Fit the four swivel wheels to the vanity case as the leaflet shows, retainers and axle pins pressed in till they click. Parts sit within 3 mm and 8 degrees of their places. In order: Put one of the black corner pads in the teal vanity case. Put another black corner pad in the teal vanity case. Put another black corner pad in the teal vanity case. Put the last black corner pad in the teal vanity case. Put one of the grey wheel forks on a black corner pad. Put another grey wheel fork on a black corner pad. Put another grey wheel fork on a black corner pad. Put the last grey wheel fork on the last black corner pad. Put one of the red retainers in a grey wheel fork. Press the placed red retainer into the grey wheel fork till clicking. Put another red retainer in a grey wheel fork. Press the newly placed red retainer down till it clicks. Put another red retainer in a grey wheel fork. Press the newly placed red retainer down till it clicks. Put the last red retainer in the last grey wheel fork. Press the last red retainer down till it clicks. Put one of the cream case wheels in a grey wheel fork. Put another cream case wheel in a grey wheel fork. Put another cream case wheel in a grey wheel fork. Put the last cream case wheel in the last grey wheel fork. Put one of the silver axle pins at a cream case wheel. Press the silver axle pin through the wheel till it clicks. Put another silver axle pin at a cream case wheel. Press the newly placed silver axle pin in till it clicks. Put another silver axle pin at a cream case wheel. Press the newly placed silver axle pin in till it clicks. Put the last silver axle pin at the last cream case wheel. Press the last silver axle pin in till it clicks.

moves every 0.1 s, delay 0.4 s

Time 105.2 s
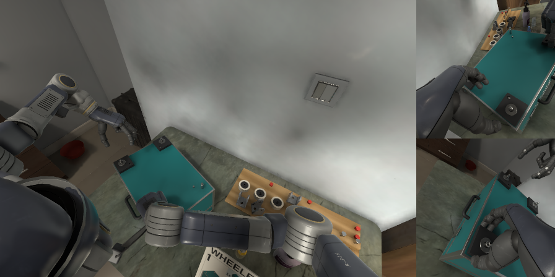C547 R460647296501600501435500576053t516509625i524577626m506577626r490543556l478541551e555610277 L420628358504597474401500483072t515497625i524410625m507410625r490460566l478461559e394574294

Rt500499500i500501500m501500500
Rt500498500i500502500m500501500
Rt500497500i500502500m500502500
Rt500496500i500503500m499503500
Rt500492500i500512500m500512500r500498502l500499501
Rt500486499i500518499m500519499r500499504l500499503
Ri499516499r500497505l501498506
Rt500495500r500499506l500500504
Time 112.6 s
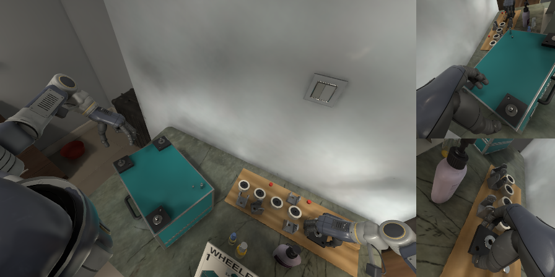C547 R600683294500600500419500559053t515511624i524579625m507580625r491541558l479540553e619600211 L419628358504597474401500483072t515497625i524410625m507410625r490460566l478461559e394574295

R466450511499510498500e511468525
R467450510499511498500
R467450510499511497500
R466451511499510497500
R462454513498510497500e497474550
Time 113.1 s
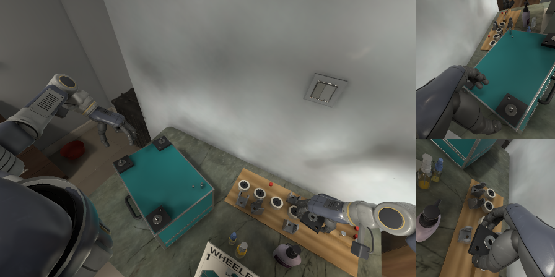C547 R585656299507600497429507571053t515511624i524579625m507580625r490542556l478542551e627583214 L420628358504597474401500483072t515497625i524410625m507410625r490460566l478461559e394574295

R459459515498512497500e491471558
R456464517499514498500e483474562
R453469519501517499500e476479562
R451475520503522501500e467481562
R449481521504525503500e458487561
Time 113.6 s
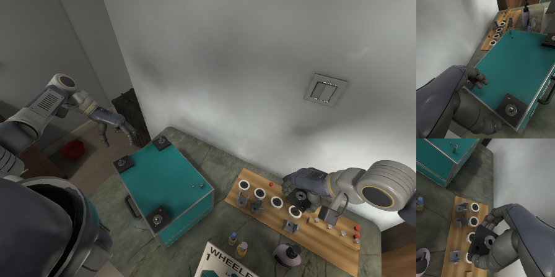C547 R565627306512599493446513583053t515511624i524579625m507580625r490542556l478542551e629568234 L420628358504597474401500483072t515497625i524410625m507410625r490460566l478461559e394574295

R447487523505526504500e451492558
R446494523505525503500e443495554
R446500522505525503500e438498547
R446506520505525503500e435502539
R448514516505526503500e433509531
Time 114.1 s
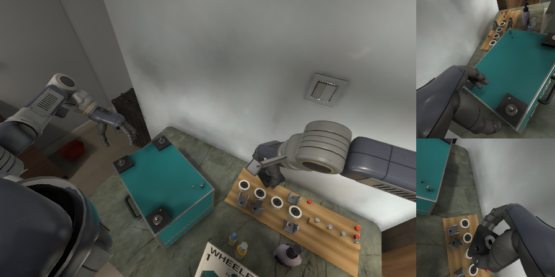C547 R539611317510599491478511597053t515511624i524579625m507580625r490542556l478542551e614557267 L420628358504597474401500483072t515497625i524410625m507410625r490460566l478461559e394574294

R454521511505528503500e433516523 Le501499501
R463526505503529502500e439519515
R472530499502528501500
R480532495501527500500
R486530493501524500500
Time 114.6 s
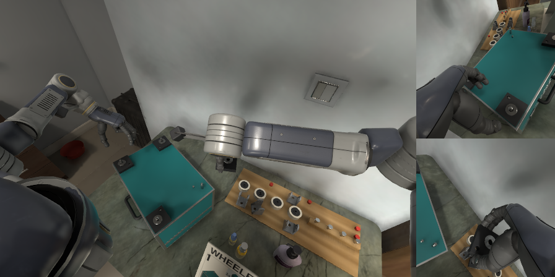C547 R510613329502600497525503597053t515511624i524579625m507580625r490542556l478542551e580556291 L420628358504597474401500483072t515497625i524410625m507410625r490460566l478461559e394574294

R492525493500518500500
R496517494500511500500
R499508496500505501500
hold
hold
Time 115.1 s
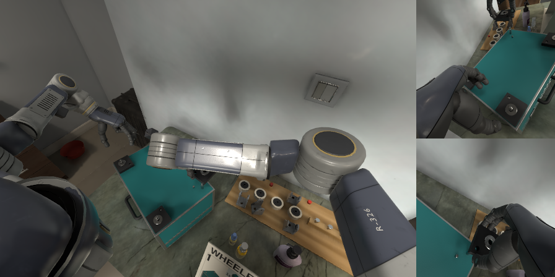C547 R495629330500600500570500572053t515511624i524579625m507580625r490542556l478542551e552569294 L420628358504597474401500483072t515497625i524410625m507410625r490460566l478461559e394574294

hold
hold
hold
R500498498
hold
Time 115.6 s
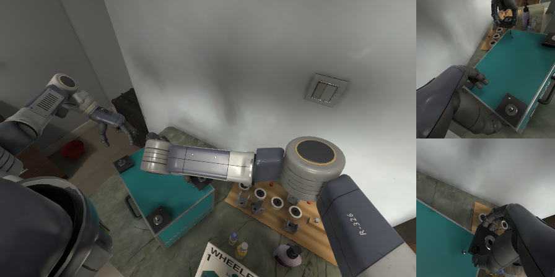C547 R494634328499600500577501564053t515511624i524579625m507580625r490542556l478542551e548572293 L420628358504597474401500483072t515497625i524410625m507410625r490460566l478461559e394574294

hold
R500499499
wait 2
R501501498
R501504498501501500500e497498500
R501505498e496499500
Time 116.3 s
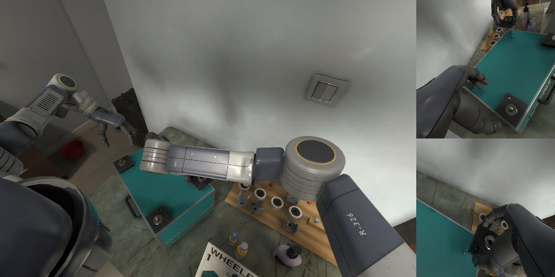C547 R493634328499600499577501564053t515511624i524579625m507580625r490542556l478542551e548572293 L420628358504597474401500483072t515497625i524410625m507410625r490460566l478461559e394574294

R501505499
R501505499501501500500
R502505498
R501505498
R501505498500501501500
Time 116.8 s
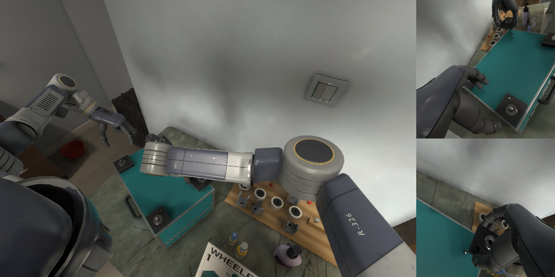C547 R493635328500600500577500564053t515511624i524579625m507580625r490542556l478542551e548572293 L420628358504597474401500483072t515497625i524410625m507410625r490460566l478461559e394574294

R501505498
R501505499
R501505499
R501505498
R501505498
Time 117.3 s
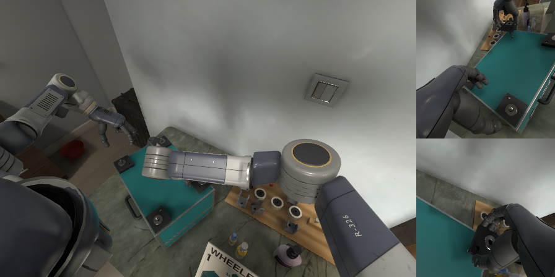C547 R494639328499600501578500562053t515511624i524579625m507580625r490542556l478542551e548574293 L420628358504597474401500483072t515497625i524410625m507410625r490460566l478461559e394574294

R501505499
R500505499
R500504499
R501504499
R501505498
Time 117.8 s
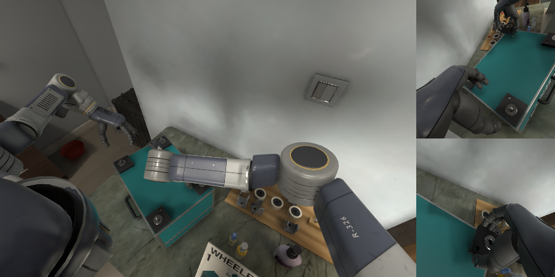C547 R494642328499600501578500562053t515511624i524579625m507580625r490542556l478542551e548576293 L420628358504597474401500483072t515497625i524410625m507410625r490460566l478461559e394574294

R501505498
R501505499
R501505499
R501505499
R500503499
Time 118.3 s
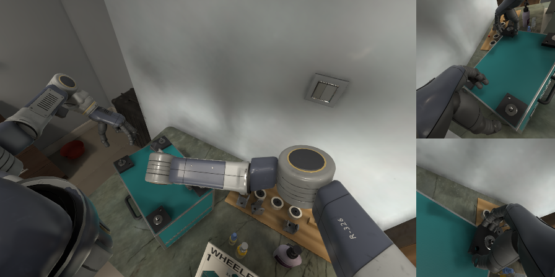C547 R494645328499600501578500562053t515511624i524579625m507580625r490542556l478542551e547577292 L420628358504597474401500483072t515497625i524410625m507410625r490460566l478461559e394574294

R500501499
hold
Rt503525496i499487498m499488497r500501500
Rt503524497i499488498m499489498
Rt501512499i500494499m499495499
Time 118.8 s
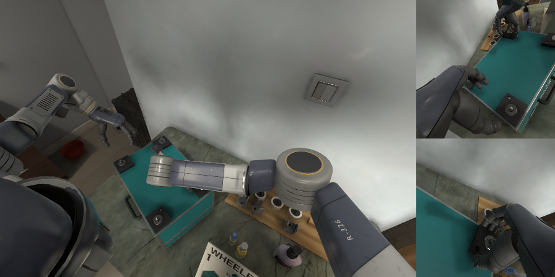C547 R494648328499600501578500562053t515511624i524579625m507580625r490542556l478542551e547579292 L420628358504597474401500483072t515497625i524410625m507410625r490460566l478461559e394574294

Rt499500500i500501500m501500500r500499500
Rt500499500i500502500m501502500
Rt500498500i500503500m501503500
Rt500497500i500504500m500504500
Rt500492500i500509500m500508500r500499502l500499502
Rt500495500r500499504l500499503
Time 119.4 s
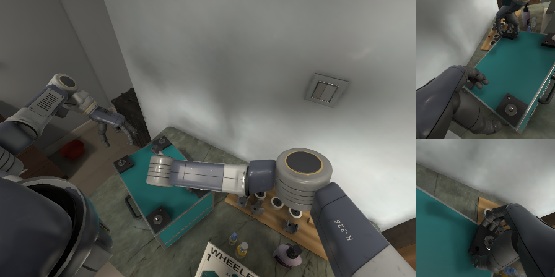C547 R494648328499600501578500562056t515509624i524580625m506580625r490542556l478542551e547579292 L420628358504597474401500483072t515497625i524410625m507410625r490460566l478461559e394574294

Rl501498506
Rm499502500r500499506
Rl500500503
Rr500500504l500500502
Rr500500502l500500502
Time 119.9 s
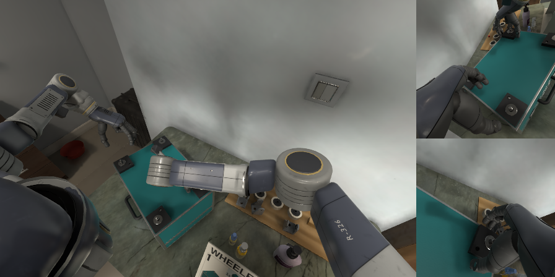C547 R494648328499600501578500562071t515503624i524589625m507589625r490541559l478541553e547579292 L420628358504597474401500483072t515497625i524410625m507410625r490460566l478461559e394574294

R501493498t500501500r500500502
R501483499e501490502
R503477510500496499500l500499501e501483504
R505476527498489498500
R508480543496483497500
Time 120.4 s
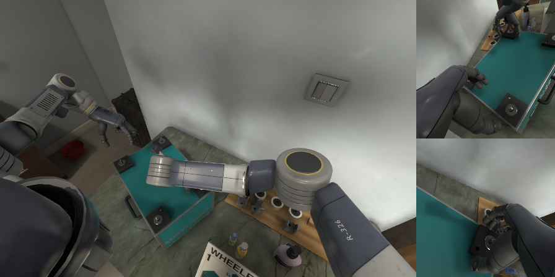C547 R494648328499600501578500562072t515503624i524590625m506590625r490540565l478540559e547579292 L420628358504597474401500483072t515497625i524410625m507410625r490460566l478461559e394574294

R509484553495480496500
R511489557496479496500e494490501
R512491558496478496500e489492500
R517497552496476496500e495499499
R522505544496473497500e501506501
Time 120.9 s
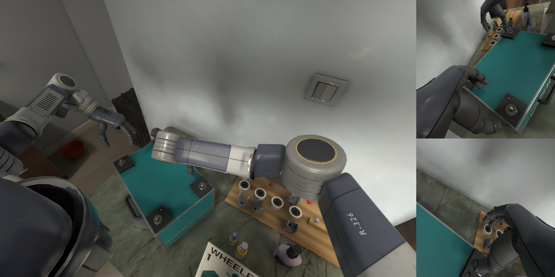C547 R496637342503600497566501576072t515503624i524590625m506590625r490540566l478539560e549571294 L420628358504597474401500483072t515497625i524410625m507410625r490460566l478461559e394574294

R526514531496472499500e517509500
R528519517496471502500
R527523504496471504500
R526524494496471504500
R525525486497471504500
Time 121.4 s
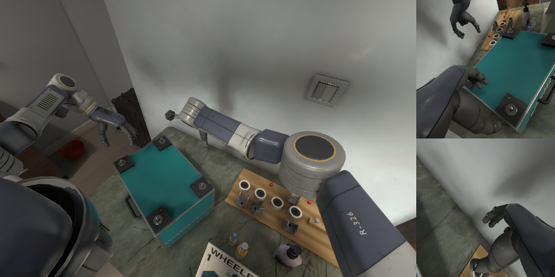C547 R505636370513599491526506596072t515503624i524590625m506590625r490540566l478539560e547569294 L420628358504597474401500483072t515497625i524410625m507410625r490460566l478461559e394574294

R525525480498471504500e546520486
R527526472500471505500e549522481
R529527464501471506500e551525474
R528527458502472506500
R527527453502473505500
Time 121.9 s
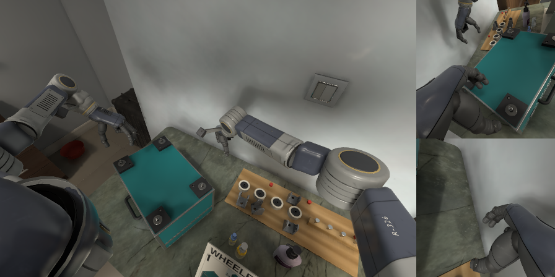C547 R519649369512599490472513595072t515503624i524590625m506590625r490540566l478539560e569578292 L420628358504597474401500483072t515497625i524410625m507410625r490460566l478461559e394574294

R525525453501474505500
R523522456501475505500
R518517464501479504500
R512512473501484503500e508513481
R507507484500490502500e503506491
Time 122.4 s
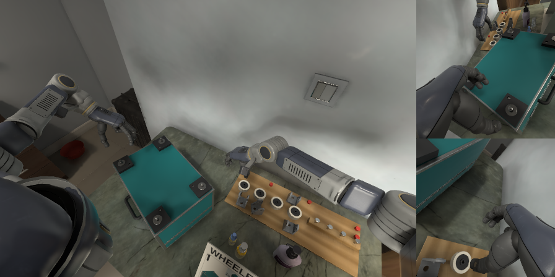C547 R533663349506600498427506568072t515503624i524590625m506590625r490540566l478539560e595591276 L420628358504597474401500483072t515497625i524410625m507410625r490460566l478461559e394574294

R503503493e500501499
R501501498
hold
hold
hold
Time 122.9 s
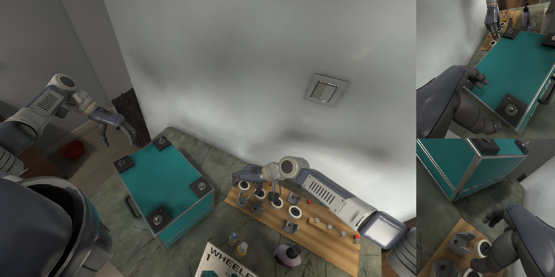C547 R540671335500600501410499544072t515503624i524590625m506590625r490540566l478539560e604601262 L420628358504597474401500483072t515497625i524410625m507410625r490460566l478461559e394574294

hold
R502500499
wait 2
R500501498t500502500i500498500m500499500
R498508495t500506500i500494500m500495500
R497517492
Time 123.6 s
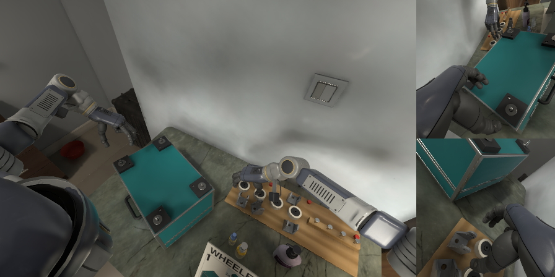C547 R540671335500600500410500544072t515503624i524590625m506590625r490540566l478539560e604601262 L420628358504597474401500483072t515497625i524410625m507410625r490460566l478461559e394574294

R496524490500501500500t500505500i500494500m500495500
R497527490t500505500i500494500m500495500
R498525493t500505500i500495500m500495500
R499520496t500504500i500495500m500495500
R500511499t500504500i500495500m500495500e496502502
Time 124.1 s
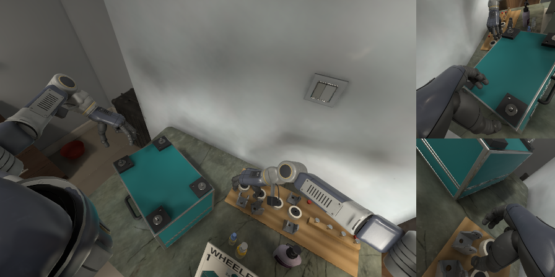C547 R539676333500600500410500544062t515508624i524585625m506586625r490540566l478539560e603604261 L420628358504597474401500483072t515497625i524410625m507410625r490460566l478461559e394574294

Rt500504500i500495500m500495500
Rt500504500i500495500m500495500
Rt500504500i500495500m500495500
Rt500504500i500495500m500495500
Rt500504500i500495500m500495500
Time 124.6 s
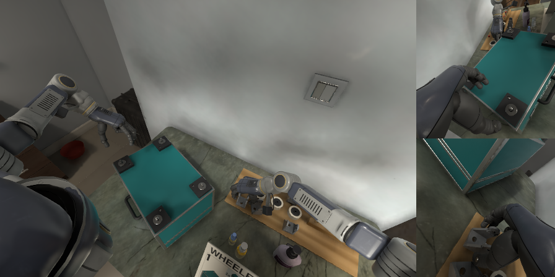C547 R538687331500600500411500545047t515515624i524576625m506578625r490540566l478539560e599609259 L420628358504597474401500483072t515497625i524410625m507410625r490460566l478461559e394574294

Rt500499500i500501500m500495500
Rt501505499i499498499m500498499
Rt501516497i499493498m500495497r500500498l501501498
Rt502526494i499488497m500491496r500500497
Rt502527493i499488497m500489496l501501497
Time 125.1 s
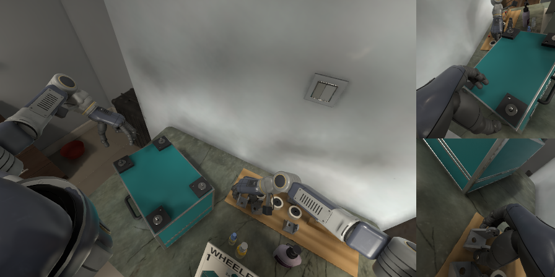C547 R538686331500600500411500545038t515518624i524571626m506571626r490540566l478539560e599609259 L420628358504597474401500483072t515497625i524410625m507410625r490460566l478461559e394574294

Ri498487497m500488496r500500497
Rr500500497l500500498
Rl500500498
Rr500500497l500500498
hold
Rr500500497l500501498
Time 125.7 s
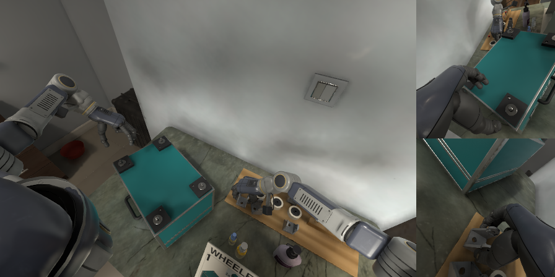C547 R538686331500600500411500545035t515520624i524571625m506571625r490540563l479540557e599609259 L420628358504597474401500483072t515497625i524410625m507410625r490460566l478461559e394574294

R500499499
hold
Rr499501499l500501498
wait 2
R500490499r500501499
R500480498
R497469498500498500500
R493460498500495499500t501525494m499488497r500502499
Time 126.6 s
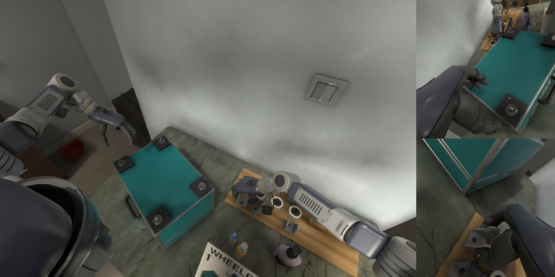C547 R538686331500600500411500545035t515520624i523571625m506571625r490541557l478542552e599608259 L420628358504597474401500483072t515497625i524410625m507410625r490460566l478461559e394574294

R488453498500490500500e507477515
R483450497500486500500e503475520
R479450497499483500500e497476522
R475452497499482500500e491477525
R469455497500482500500e485478527
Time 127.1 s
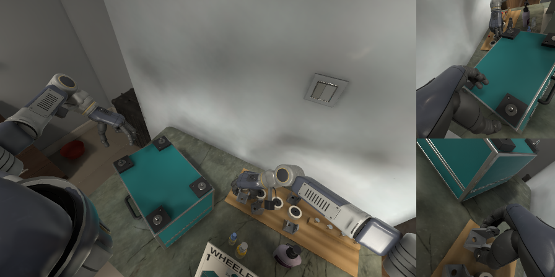C547 R536674331500600500409500542035t515520624i523571625m506571625r490542556l478542551e603604261 L420628358504597474401500483072t515497625i524410625m507410625r490460566l478461559e394574294

R464459496500483500500e479480528
R459464495499484500500e474481528
R457469495499485500500e469484527
R458474496500487500500e467486524
R462479496500489500500e468488520
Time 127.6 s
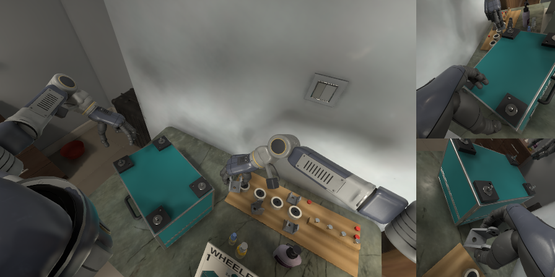C547 R524648330501600500401501513035t514520624i523571625m506571625r490543556l478542551e601590273 L420628358504597474401500483072t515497625i524410625m507410625r490460566l478461559e394574294

R470485496500491501500e474490515
R480490497500494501500e481493510
R491494498500497500500e488498505
R498497498e495500502
hold
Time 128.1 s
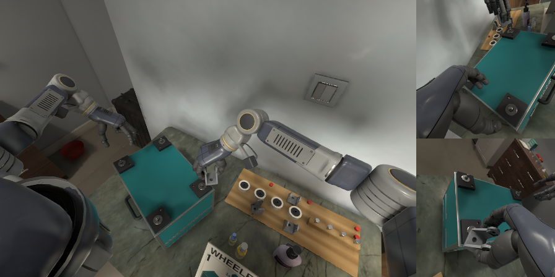C547 R502632328501600499401501486035t514520624i523571625m506571625r490543556l478542551e585582286 L420629358504597474401500483072t515497625i524410625m507410625r490460566l478461559e394574294

hold
R501500499
R501502498
R501504498500500501500
R501505498
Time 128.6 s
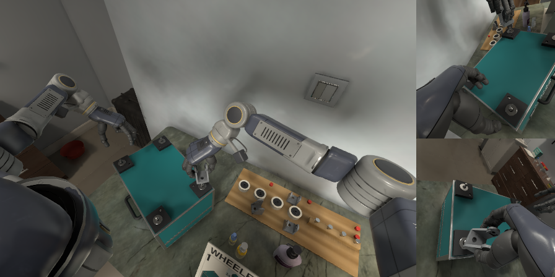C547 R496629328501600499402501480035t514520624i523571625m506571625r490543556l478542551e580580288 L420628358504597474401500483072t515497625i524410625m507410625r490460566l478461559e394574294

R501505498
R501505498500499500500
R501505498
R501505498500500501500
R501505498500500501500
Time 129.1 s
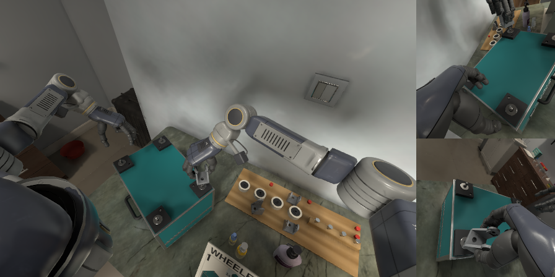C547 R496631328500600499402500480035t514520624i523571625m506571625r490543556l478542551e580581288 L420628358504597474401500483072t515497625i524410625m507410625r490460566l478461559e394574294

R501505498
R500505499
R500505499
R501505498
R501505498
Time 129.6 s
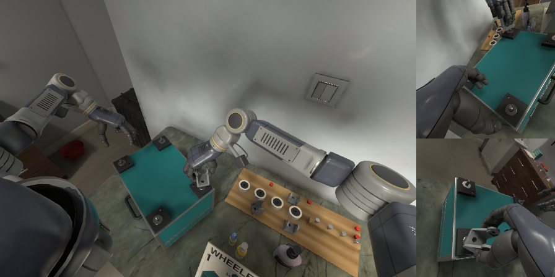C547 R496634327500600499402499479035t514520624i523571625m506571625r490543556l478542551e580583287 L420628358504597474401500483072t515497625i524410625m507410625r490460566l478461559e394574294

R501505499
R501506498
R501508498
R501499499500500500500
R501499498
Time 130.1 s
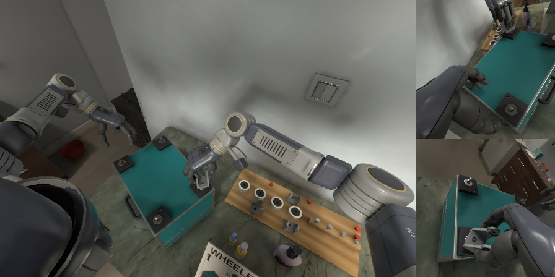C547 R496637327499600499402499479035t514520624i523571625m506571625r490543556l478542551e580585287 L420628358504597474401500483072t515497625i524410625m507410625r490460566l478461559e394574294

hold
hold
hold
hold
hold
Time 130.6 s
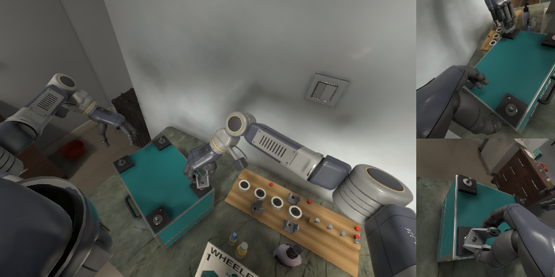C547 R496637328499600499402499479035t514520624i523570625m505571625r490543556l478542551e580585287 L420628358504597474401500483072t515497625i524410625m507410625r490460566l478461559e394574294

R501502497
R501504497
R501506497
R501508497
hold
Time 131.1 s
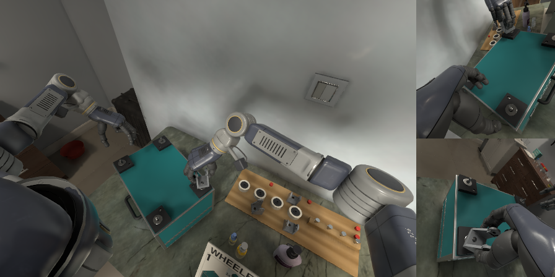C547 R496637328499600499402499479035t514520624i523570625m505571625r490543556l478542551e580585287 L420628358504597474401500483072t515497625i524410625m507410625r490460566l478461559e394574294

R501505499500500499500
R502500499
hold
Rt502515497i500492499m500492498
Rt500502500i500498500m500498500
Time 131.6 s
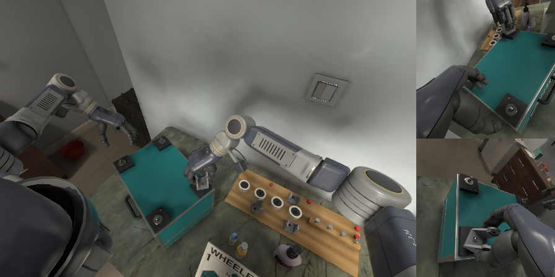C547 R496639327499600499402499479035t514520624i523571625m505571625r490543556l478542551e580587287 L420628358504597474401500483072t515497625i524410625m507410625r490460566l478461559e394574294

Rt500499500i500501500m500501500
Rt499497500i500502500m500502500
Rt500497500i500503500m500503500
Rt500494500i500505500m500506500r500499501l500499501
Rt500488500i500515499m500515499r500499502l500500503
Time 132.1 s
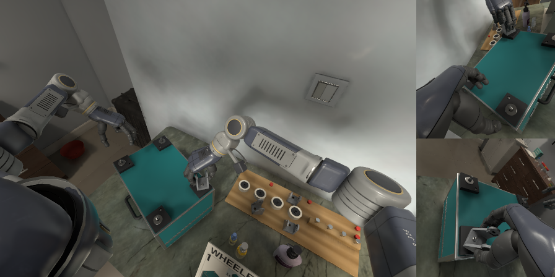C547 R496640327499600499402499479036t515520624i524572626m505572626r490543556l478542551e580587286 L420628358504597474401500483072t515497625i524410625m507410625r490460566l478461559e394574294

R500499499t501487500i500515500m501515500r500498506l500499504
Rt501491500i500510500m501510500r500499504l501497504
Rr500499507l501498504
Rl501499504
hold
